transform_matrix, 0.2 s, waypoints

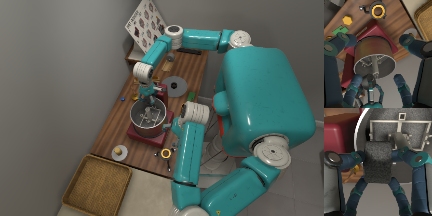R 477 -94 1124, 0 -5 -100, 88 48 -2, 49, tips 0 -31 122, 32 0 123, 0 31 123, -32 0 122. L 333 150 1219, 24 -11 -96, 18 98 -7, 79, tips 0 47 123, 46 0 123, 0 -46 123, -46 0 123. Base. Camera 343 433 1885, 7 -52 -85, -100 -5 -5
right matrix: -0.477 0.879 0.004 0.477 0.877 0.477 -0.054 -0.094 -0.049 -0.022 -0.999 1.124; gripper: 0.049; thumb: 0.000 -0.031 0.122; index: 0.032 0.000 0.123; middle: 0.000 0.031 0.123; ring: -0.032 0.000 0.122
left matrix: -0.952 0.182 0.245 0.333 0.159 0.981 -0.112 0.150 -0.261 -0.067 -0.963 1.219; gripper: 0.079; thumb: 0.000 0.047 0.123; index: 0.046 0.000 0.123; middle: 0.000 -0.046 0.123; ring: -0.046 0.000 0.123
base: 0.000 0.000 0.000

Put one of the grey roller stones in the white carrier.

right matrix: -0.478 0.878 -0.021 0.476 0.877 0.476 -0.069 -0.090 -0.051 -0.052 -0.997 1.097; gripper: 0.034; thumb: 0.000 0.001 0.103; index: -0.014 0.000 0.090; middle: 0.000 -0.013 0.092; ring: 0.013 0.000 0.090
left matrix: -0.952 0.183 0.245 0.332 0.159 0.981 -0.112 0.150 -0.261 -0.067 -0.963 1.219; thumb: 0.000 0.046 0.124
